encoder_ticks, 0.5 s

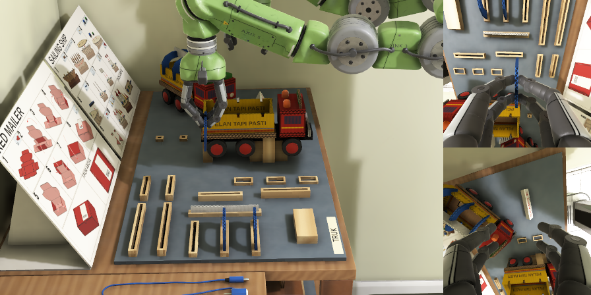R joints 12 -22 84 60 74 -163 -106, 475 -280 199, 9 0 -100, -97 21 -8, 70, tips 19 -43 147, 18 43 147, -18 43 146, -18 -42 147. L joints -9 11 67 34 122 146 -50, 578 121 181, 0 0 -100, 100 0 0, 0, tips 19 6 147, 18 -9 146, -18 -8 147, -18 7 146. Torso joints 752. Base. Camera 513 1531 833, 2 -89 -46, -100 -1 -3
2190,1802,3002,2736,2894,195,836,70,19,-43,147,18,43,147,-18,43,146,-18,-42,147,1949,2173,2810,2434,3435,3704,1483,0,19,6,147,18,-9,146,-18,-8,147,-18,7,146,752,0,0,2048

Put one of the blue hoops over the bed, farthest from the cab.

2190,1809,2975,2757,2898,192,839,70,19,-43,147,18,43,147,-18,43,146,-18,-43,147,1804,2265,2811,2357,3406,3744,1597,0,19,-9,138,18,13,134,-18,16,134,-18,-16,134,758,0,0,2048
